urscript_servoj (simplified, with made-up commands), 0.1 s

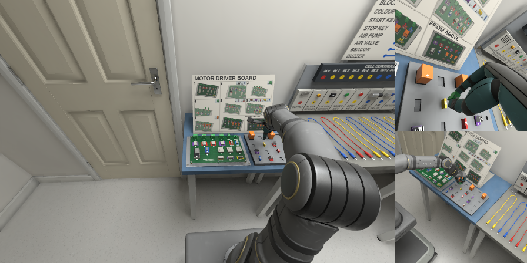R joints 39 7 20 104 -26 36 36, 494 -188 81, 1 -1 -100, 77 -64 1, 4, tips 13 27 105, 13 49 105, 5 38 53. Torso joints 370. Base. Camera 23 153 550, 74 -5 -67, -6 -100 0
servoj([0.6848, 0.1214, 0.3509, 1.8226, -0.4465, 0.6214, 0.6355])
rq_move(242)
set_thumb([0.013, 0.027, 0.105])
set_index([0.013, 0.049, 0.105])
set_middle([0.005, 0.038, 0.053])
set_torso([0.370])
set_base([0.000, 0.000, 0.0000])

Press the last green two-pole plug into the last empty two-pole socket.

servoj([0.6845, 0.1428, 0.4114, 1.8055, -0.3281, 0.5770, 0.4100])
rq_move(255)
set_thumb([0.014, 0.038, 0.101])
set_index([0.015, 0.038, 0.101])
set_base([0.000, 0.000, -0.0001])
